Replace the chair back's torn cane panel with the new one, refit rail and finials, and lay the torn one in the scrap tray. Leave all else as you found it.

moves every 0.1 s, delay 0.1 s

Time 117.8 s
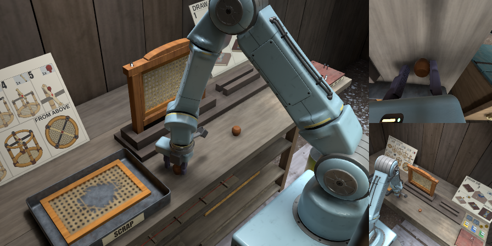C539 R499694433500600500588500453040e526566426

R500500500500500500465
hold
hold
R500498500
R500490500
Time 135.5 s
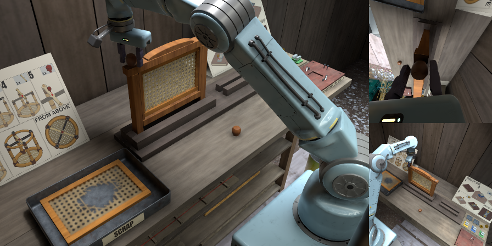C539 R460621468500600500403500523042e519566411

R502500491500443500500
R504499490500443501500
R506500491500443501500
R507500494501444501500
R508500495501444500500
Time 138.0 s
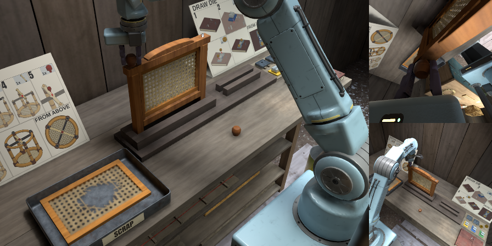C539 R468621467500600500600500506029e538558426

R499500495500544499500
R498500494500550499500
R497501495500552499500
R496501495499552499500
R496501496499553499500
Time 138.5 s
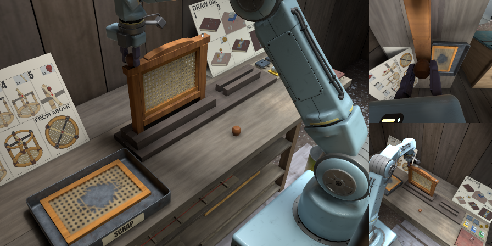C539 R467621464499600500569501427029e535557420

R495501497499552499500
R494501499499553499500
R494501500499554499500
R494501501499555499500
R494501503499555499500
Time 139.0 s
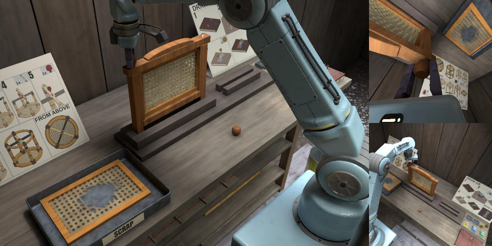C539 R464621463500600501475501403029e529559415

R495501504499556499500
R496501505499557500500
R497501506499557500500
R498501507499557500500
R499501507499557500500
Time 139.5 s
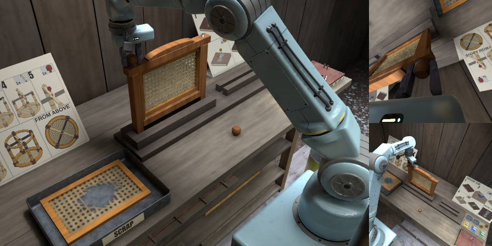C539 R461621466500600501403500475029e522563412

R500501507499558500500
R502501507499557499500
R503501506499558499500
R505501505500558499500
R506501503499557499500
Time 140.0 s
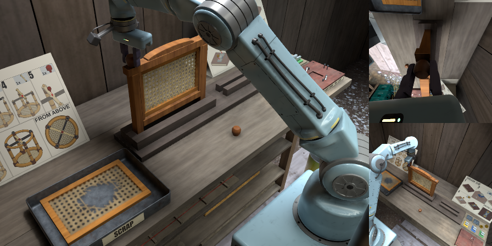C539 R462621470500600500433500574029e517566409

R506501502499558499500
R506501501499558499500e488508486
R507501499499558499500
R507501497499557499500
R506501496499557500500
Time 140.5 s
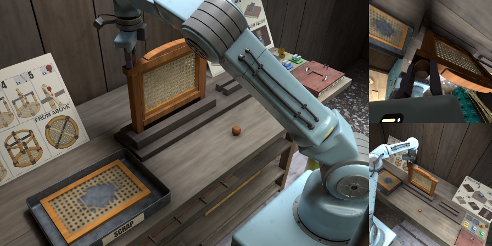C539 R466621470500600500535500594029e512570402

R505502495499558500500
R504502494499558500500
R502502494499556499500
R501502495499547499500e483521487
R501502497500531500500e482524489
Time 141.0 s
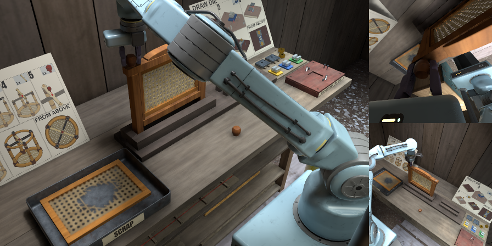C539 R468621467500600500599500515029e504578394

R500502498500516500500
R500501500500506500500
hold
hold
R500501501500499500514
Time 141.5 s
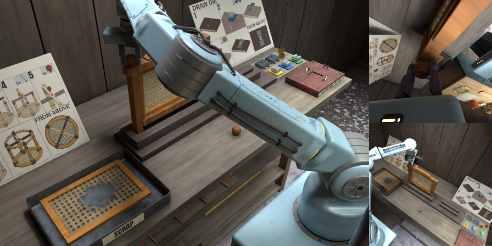C539 R468621466499600500600500493029e501581392

hold
hold
hold
R501500500500496500500e498504499
R503500502500484500500e500500501
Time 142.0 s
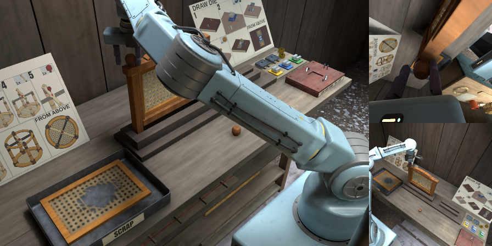C539 R468622467499600500600501494043e501582392

R504501505500470500500
R502500508501457500500
R498500509501447500500
R494499507500443500500
R493499507500443501500
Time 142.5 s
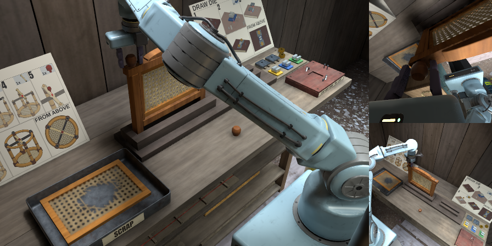C539 R469622470500600500578500563043e507575398

R491499505500442501500
R491500502500443501500
R490500500500443501500
R491500499501443500500
R491500497501443500500
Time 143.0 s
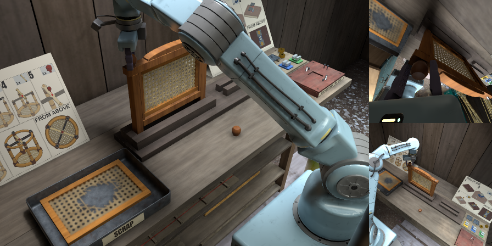C539 R464622472500600500479500598043e513570407

R492500494500444500500
R493499493500444501500e506495506
R495499492500442501500
R497500490500442500500
R499500490500442500500
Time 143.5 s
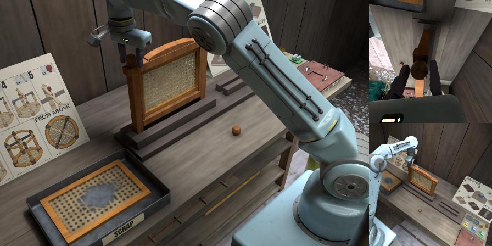C539 R460622468500600500404500527043e518566410

R501500490500443501500
R503500490500442501500
R505500491501443500500
R507500493501443500500
R508500495500444501500
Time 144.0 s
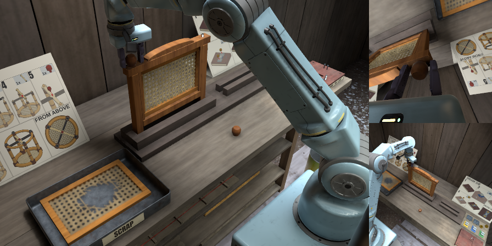C539 R461622463500600500431500427043e525561413

R509499497500445501500
R509500498500446500500
R509500499500446500500e512494505
R509500502500447501500e511494506
R509499504501448501500e512495508
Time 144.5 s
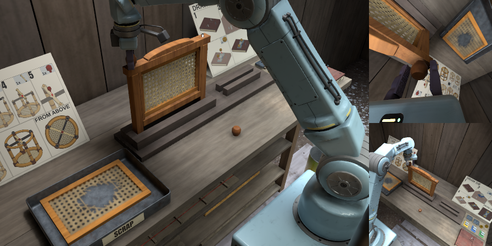C539 R466622462500600500528500404043e532557416

R508500506500447501500e511497511
R506501507500447500500
R504500508500449500500
R503500508500450501500
R501500508500455501500
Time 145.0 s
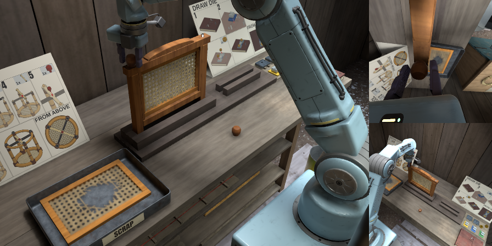C539 R469622465500600500595500470043e537556423

R498500505500466500500
R495500502500479500460
R497500501500491500460
R499500501500498500460
hold
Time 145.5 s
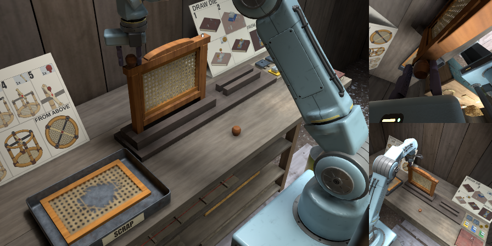C539 R468622467500600500599500515029e537558426

hold
hold
R500500499500505500500
R500500498500517500500
R500500496500531500500
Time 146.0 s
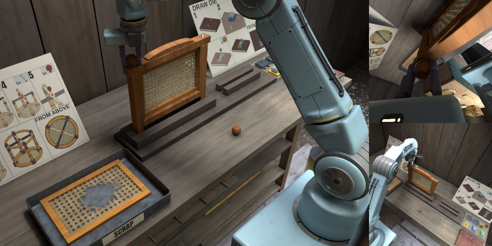C539 R468622467500600500600500508028e537558425

R499500495500542500500
R498500494500550500500
R497500494500552500500
R496500495500553499500
R495500496500552499500
